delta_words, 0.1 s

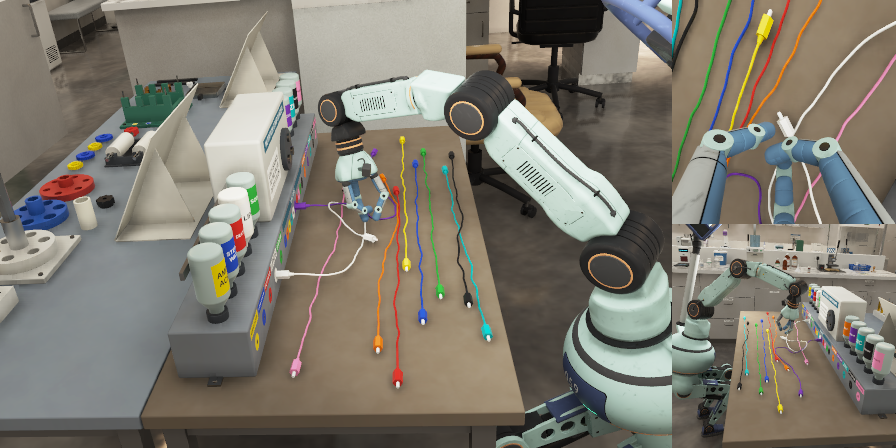R 8 705 1349, 16 95 -27, -96 21 18, 17, tips 0 -19 146, -10 -6 126, -16 9 147. Base. Camera 767, -4 47 88, 100 9 0

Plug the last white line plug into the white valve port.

R up 1 away 1 tipnear 4 ccw 7 tipleft 3 close 1t500500499i501501501m500500500 B500500500
